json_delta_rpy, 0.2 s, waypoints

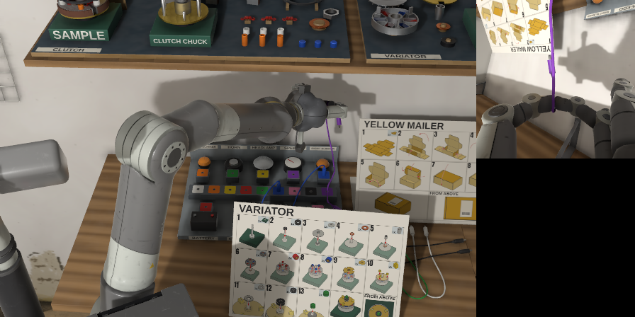R 405 -656 1246, 42 -83 -36, 85 50 -16, 0, tips 0 -11 158, 30 103 174, 0 6 160, -30 95 176. Base. Camera -694 62 2160, 71 -29 -64, -40 -92 -2

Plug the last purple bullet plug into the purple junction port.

{"arm": {"position": {"x": -12.3, "y": 6.9, "z": 26.0}, "rotation": {"roll": -6.5, "pitch": -2.7, "yaw": -2.3}, "thumb": {"thumb_x": 0.0, "thumb_y": 9.9, "thumb_z": -5.8}, "index": {"index_x": 0.0, "index_y": 5.8, "index_z": -3.7}, "middle": {"middle_x": 0.0, "middle_y": -14.2, "middle_z": -8.5}, "ring": {"ring_x": 0.0, "ring_y": 0.6, "ring_z": 0.0}}}
